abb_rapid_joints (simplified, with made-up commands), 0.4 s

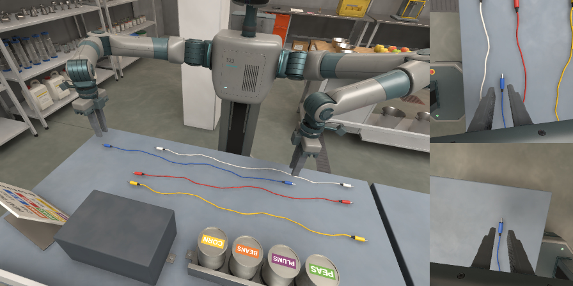R joints 104 78 -101 109 93 -91 122, 496 -512 82, 0 0 -100, -100 3 0, 25. L joints 120 51 -123 125 -80 72 -14, 490 269 82, 0 0 -100, 99 15 0, 26. Torso joints 595. Base. Camera 1096 88 649, -75 -15 -64, -23 97 5
T_ROB_R: MoveAbsJ [104.0,78.3,-101.3,109.1,93.0,-91.2,122.1], v10, fine, tool0;
T_ROB_R: g_MoveTo 24.8;
T_ROB_L: MoveAbsJ [119.6,50.9,-123.0,125.3,-80.3,72.3,-13.9], v10, fine, tool0;
T_ROB_L: g_MoveTo 26.4;
Set_torso [594.9];
Set_base [0.0,0.0,0.0];

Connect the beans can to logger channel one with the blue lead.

T_ROB_R: MoveAbsJ [99.3,77.9,-104.4,109.7,90.1,-83.6,120.9], v150, fine, tool0;
T_ROB_L: MoveAbsJ [112.8,49.6,-124.0,124.6,-86.6,68.5,-19.5], v150, fine, tool0;
Set_base [-0.1,-0.2,0.0];
